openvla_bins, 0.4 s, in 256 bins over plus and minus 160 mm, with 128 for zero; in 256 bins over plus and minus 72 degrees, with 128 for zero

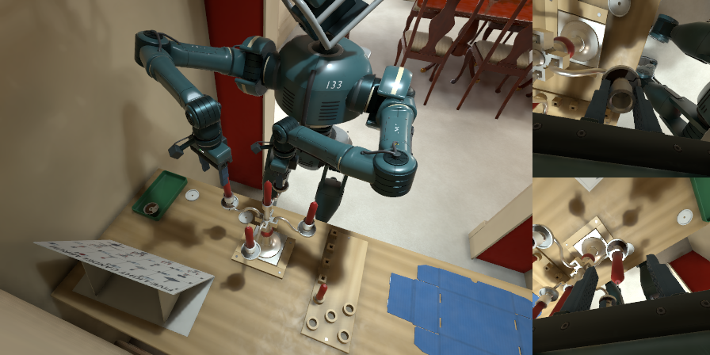R -143 -10 790, -2 64 77, -74 -53 42, 66. L 49 8 939, -3 67 74, 32 -70 64, 30. Base. Camera 961, 1 -64 -77

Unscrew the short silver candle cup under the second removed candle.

128 128 128 128 128 128 154 128 127 128 129 107 105 49 128 128 128
